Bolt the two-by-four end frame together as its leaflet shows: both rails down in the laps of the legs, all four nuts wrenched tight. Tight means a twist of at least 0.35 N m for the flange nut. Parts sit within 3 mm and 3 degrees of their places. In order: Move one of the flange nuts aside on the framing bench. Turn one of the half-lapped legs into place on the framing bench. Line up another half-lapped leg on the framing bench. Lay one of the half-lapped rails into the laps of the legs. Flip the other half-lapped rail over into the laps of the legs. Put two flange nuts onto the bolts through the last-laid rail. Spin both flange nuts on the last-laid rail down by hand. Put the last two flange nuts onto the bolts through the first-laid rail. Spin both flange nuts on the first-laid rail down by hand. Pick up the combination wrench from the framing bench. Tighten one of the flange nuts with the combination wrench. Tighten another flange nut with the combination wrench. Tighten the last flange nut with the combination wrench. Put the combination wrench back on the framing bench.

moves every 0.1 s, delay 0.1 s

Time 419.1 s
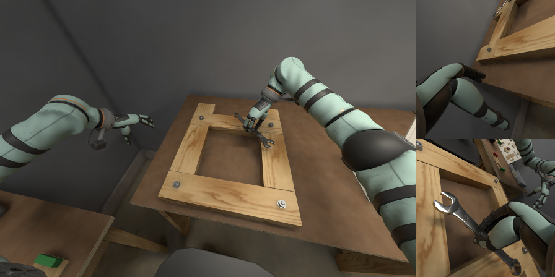C547 R540592340500600500412500452013t513526604i517552605m504552605e579558285 L437589334499598519432513428081t513509604i518411604m503411605e371565258

R510494502501509501500 L521495501502499498500t500494500i500506500m500505500
R514492504501513500500 L530494502502499498500t500494500i500505500m500505500
R518491505500518500500 L539492503503499497500t500493500i500505500m500505500e517510530
R520490507501521500500 L546491504503499496500t500493500i500505500m500505500e523517536
R521491508501522501500 L550491503504499496500t500493500i500505500m500505500e528518538
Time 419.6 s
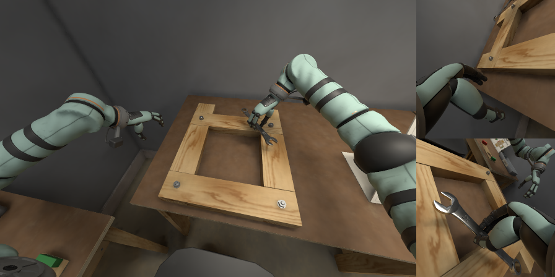C547 R546590342500600500404500472013t513526604i517552605m504552605e586558282 L450587336502598522433518428064t513496604i518420605m503419605e376566268

R521492507501522501500 L551492502504499495500t500494500i500505500m500505500e532518537
R521492507501522500500 L551492500504499494500t500495500i500505500m500505500e535518534
R521494507501522500500 L550494498503499494500t500496500i500505500m500505500e538519532
R521495507501522500500 L550495496502499494500t500497500i500505500m500505500e540517529
R521496508501522500500 L550496494502499495500t500497500i500505500m500505500e543515527
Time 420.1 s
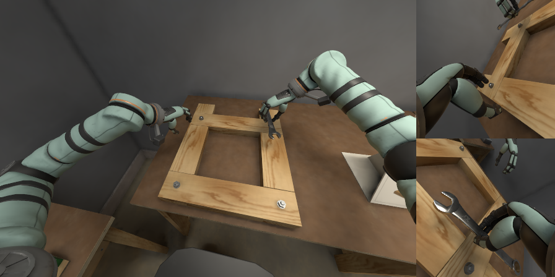C547 R557586347500600502401500514013t513526604i517552605m504552605e597558277 L478583338510595528437528427048t513488604i517428605m503427605e393575287

R521497508501522500500 L550496492501499495500t500497500i500505500m500505500
R520499507501522500500 L549498489499499495500t500497500i500505500m500505500
R520499507501522500500 L548499487499499495500t500497500i500505500m500505500
R519500507501520500500 L544500486499499495500t500497500i500505500m500505500
R511499504501512500500 L527499490499499497500t500497500i500505500m500505500
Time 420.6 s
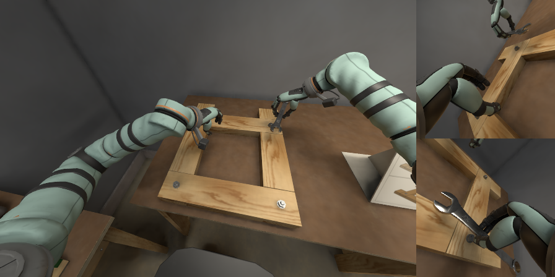C547 R567586352501600502414500551013t513526604i517552605m504552605e605558271 L503583334517594529441533426037t513484604i517435605m503434605e417581299

Lt500497500i500505500m500505500
L499498498t500496500i500505500m500505500
Li500505500m500505500
R499498498 Lt500496500i500505500m500505500
Lt500496500i500505500m500505500
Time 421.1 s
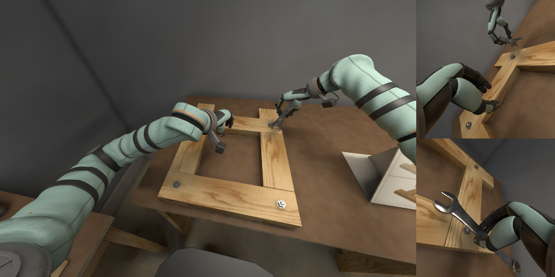C547 R571586354501600503422499563013t513526604i517552605m504552605e606558270 L513583331520594528443534425025t513480604i517443605m503442605e424582301

R500498499500501500500 L499499500t500496500i500505500m500505500
L498499500t500496500i500505500m500505500
Lt500496500i500505500m500505500
Lt500496500m500505500
Lt500496500m500503500
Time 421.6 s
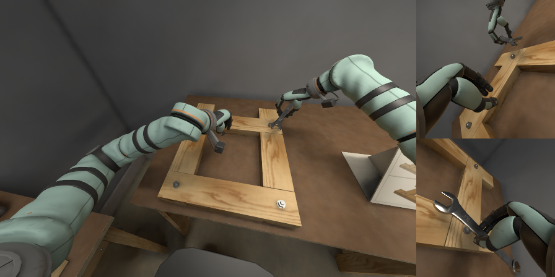C547 R571587354501600503423499564013t513526604i517552605m504552605e606558270 L512583331520594528443534425011t513474604i517451605m503450605e423582301

Rt501513496i500493498m499496499 Lm500501500
Lt500496499i500503499m500502499e495491502
Lt500499500i500501500m500501500e487471508
R499498498 L500498498t500496499i500503499m500502499e484457511
Lt500499500i500499500m500499500e486453509
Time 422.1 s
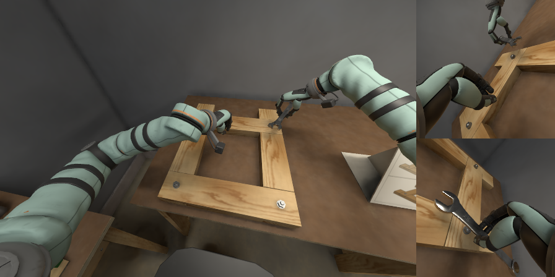C547 R571587354501600503423499564013t513526604i518552605m503552605e606558270 L512583331520594528443534425002t513469604i517454605m503454605e421577303

Le489453506
Le493454504
Le496467502
L499498499
hold
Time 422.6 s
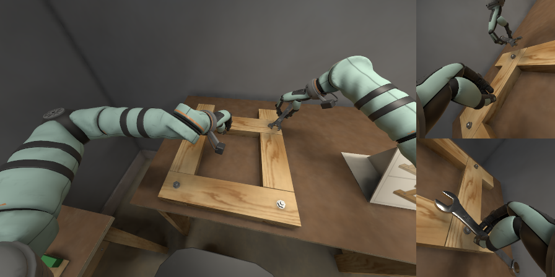C547 R571587354501600503423499564013t513526604i518552605m503552605e606558270 L512584331520594528444535425002t513468604i517453605m503453605e416553306

hold
hold
R508500503501509499500 L519501490498500498500
R517502507501519499500 L539504480497499497500
R521504507501522500500 L545505476497498497500e548508512
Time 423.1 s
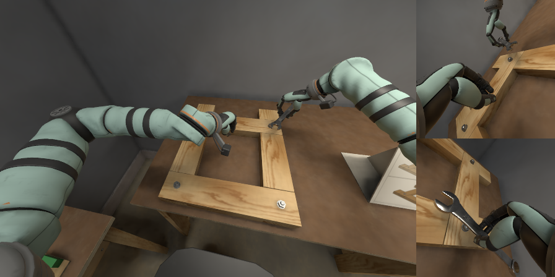C547 R574588355503600503429500571013t513526604i518552605m503552606e607558270 L519584329522594526444534424002t513468604i517453605m503453605e420554307

R521505507501522500500 L544506473496498497500
R520506508500522499500 L540508470495499498500
R518507508500522499500 L536508468495499498500
R517508508501522499500 L533510467496498498500
R517509507501521499500 L530512466497498498500
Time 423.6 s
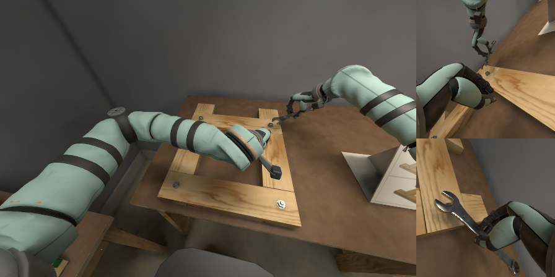C547 R584592360504600502461500592013t513526604i518552605m503552606e609557267 L539588315524595519448530420002t513468604i517453605m503453605e445558311

R515509505501517499500 L524515470497498498500
R510508504501513499500 L518517476498498498500
R505506503500508499500 L512516484e515510494
R501503501500504499500 L506514490499500499500
L501509495
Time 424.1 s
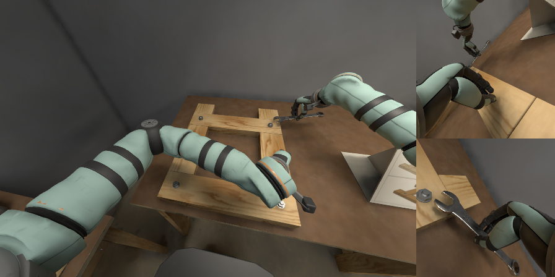C547 R592598363505600501489499599013t513526604i518552605m503552606e608559268 L552598301526595516452528417002t513468604i517453605m503453605e462566307

L499505498
Rt500512496 L499502499
hold
hold
hold
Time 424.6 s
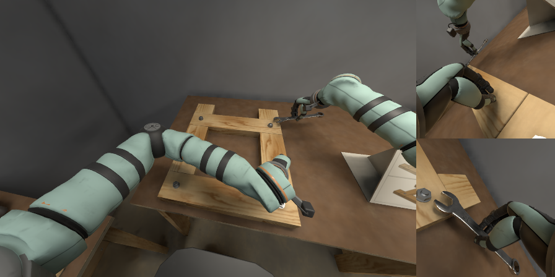C547 R592598363506600501491499600013t512526604i518552605m503552606e608559268 L553602300527595516452527417002t513468604i517453605m503453605e463568306

hold
hold
R498497499 L498498499
R497497499
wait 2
Li500501500m500501500
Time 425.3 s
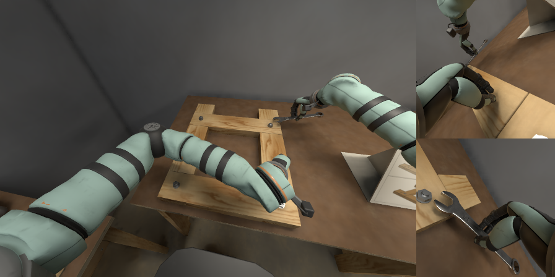C547 R592598363506600501491499600013t512526604i518552605m503552606e608559268 L553601300527595515452527417002t513468604i517453605m503453605e462568306

L498501499t500497500i500504500m500504500
L498503499
L499504499t500496500i500504500m500504500
L499505499t500498500i500502500m500500501
L499506499t500497499i500504499m500501500
L499508500t500493497i500507497m500503498
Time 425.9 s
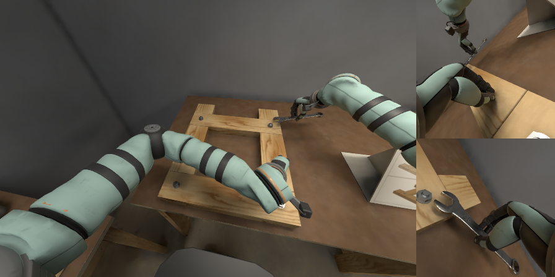C547 R592598364506600501491499600013t512526604i518552605m503552606e609559268 L553603300527595516452528417000t513465604i518456606m503457605e462569306

L499509500t501491496i499509496m500504498
L499509500i499508497
hold
L498509499t501493498
hold
